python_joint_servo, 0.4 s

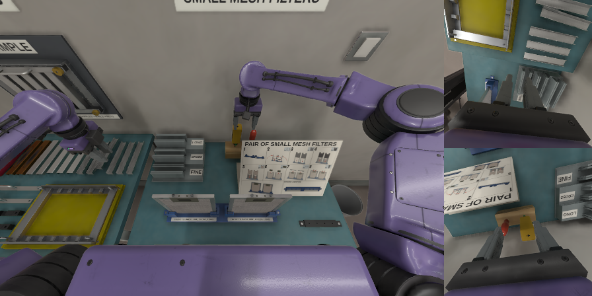R joints 113 24 67 83 -37 -96 82, 549 -92 1002, -1 0 -100, 0 100 0, 64. L joints 127 91 63 118 -43 -124 -20, 401 415 1011, 0 0 -100, 100 0 0, 26. Torso joints 746. Base. Head 0 55. Camera 122 0 1451, 57 0 -82, 0 -100 0
right.servo_j([1.971, 0.413, 1.162, 1.442, -0.654, -1.684, 1.427])
right.gripper.move(0.064)
left.servo_j([2.219, 1.593, 1.101, 2.052, -0.751, -2.157, -0.350])
left.gripper.move(0.026)
torso.move(0.746)
base.move(0.000, 0.000, 0.000)
head.move(0.001, 0.959)

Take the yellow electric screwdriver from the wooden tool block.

right.servo_j([1.854, 0.255, 1.169, 1.162, -0.679, -1.669, 1.319])
left.servo_j([2.221, 1.595, 1.103, 2.055, -0.745, -2.163, -0.344])
head.move(0.000, 0.959)
